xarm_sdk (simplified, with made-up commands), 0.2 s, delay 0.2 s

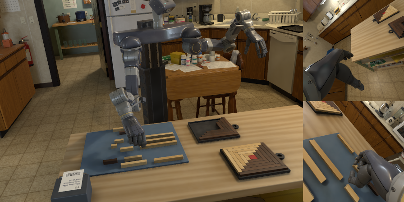R 609 -406 50, -1 5 -100, 100 9 0, 10, tips 17 29 107, 17 65 108, 7 43 74, -10 40 66, -21 39 60. L 393 432 284, 0 0 -100, -100 0 0, 96, tips 15 12 123, 21 -106 124, 4 -106 125, -13 -107 122, -28 -104 102. Base. Camera 1614 -761 696, -85 36 -38, 42 90 -8
right.set_servo_cartesian([609.1, -406.0, 50.3, -180.0, -2.9, 95.0])
right.set_gripper_position(87)
right.move_thumb(17.4, 29.2, 106.8)
right.move_index(17.4, 64.9, 108.2)
right.move_middle(6.6, 43.2, 73.5)
right.move_ring(-9.8, 39.9, 65.9)
right.move_little(-21.1, 39.0, 59.6)
left.set_servo_cartesian([392.7, 431.8, 284.1, 179.8, -0.1, -90.0])
left.set_gripper_position(850)
left.move_thumb(15.1, 12.0, 123.1)
left.move_index(21.1, -105.7, 124.2)
left.move_middle(4.0, -106.2, 125.3)
left.move_ring(-12.5, -106.9, 121.5)
left.move_little(-28.1, -104.4, 102.2)
base.move(0.0, 0.0, 0.0)

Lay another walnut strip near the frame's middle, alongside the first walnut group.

right.set_servo_cartesian([608.5, -513.4, 45.4, -179.9, -2.6, 78.5])
right.set_gripper_position(88)
right.move_thumb(17.4, 29.1, 106.8)
right.move_index(17.6, 65.4, 108.1)
right.move_middle(6.6, 43.3, 73.5)
right.move_ring(-9.9, 40.0, 65.9)
right.move_little(-21.3, 39.3, 59.2)
left.set_servo_cartesian([392.7, 431.7, 284.2, 179.8, -0.2, -90.0])
base.move(0.0, 0.1, 0.0)
